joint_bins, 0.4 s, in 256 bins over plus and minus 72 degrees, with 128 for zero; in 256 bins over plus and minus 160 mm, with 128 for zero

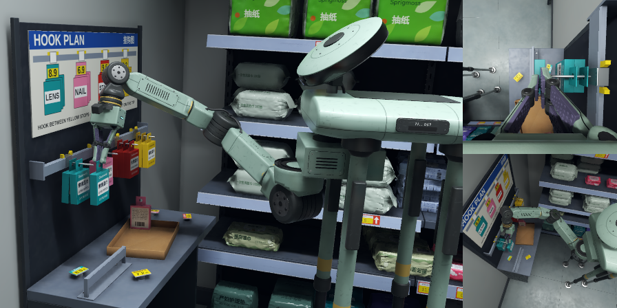R joints 54 112 -71 69 123 -101 130, 780 -72 356, 8 36 -93, 97 -23 0, 2. Torso joints 594. Base. Camera 394 1345 720, 1 -97 -23, -100 -2 5

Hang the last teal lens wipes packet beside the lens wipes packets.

123 127 126 118 125 127 123 0 128 128 128 128
